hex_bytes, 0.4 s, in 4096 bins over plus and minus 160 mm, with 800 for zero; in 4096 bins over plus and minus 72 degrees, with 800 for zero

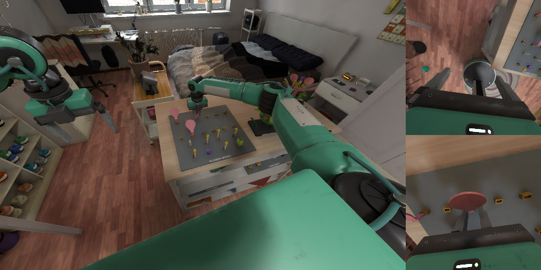R -26 563 626, 2 100 -5, 95 0 30, 26. L -328 302 263, 0 100 0, 93 0 36, 110. Base. Camera 1444, 1 76 65, 100 -1 0

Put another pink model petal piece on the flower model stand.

800806818800800800D1F800800800800800800000800800800
